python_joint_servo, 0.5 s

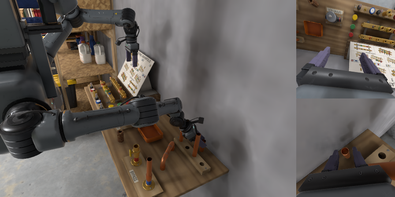R joints 91 7 -126 53 -54 -23 -9, 750 -206 66, 61 -35 -71, -50 -87 0, 44. L joints 138 26 -139 75 -81 46 124, 561 312 364, 0 0 -100, 0 100 0, 94. Torso joints 737. Base. Camera 166 -733 767, 38 77 -51, 90 -43 2
right.servo_j([1.584, 0.128, -2.199, 0.930, -0.936, -0.410, -0.153])
right.gripper.move(0.044)
left.servo_j([2.407, 0.455, -2.426, 1.313, -1.410, 0.802, 2.165])
left.gripper.move(0.094)
torso.move(0.737)
base.move(0.000, 0.000, 0.000)

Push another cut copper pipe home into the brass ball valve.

right.servo_j([1.528, 0.132, -2.141, 0.860, -0.908, -0.440, -0.237])
left.servo_j([2.402, 0.463, -2.421, 1.323, -1.402, 0.792, 2.176])
torso.move(0.742)
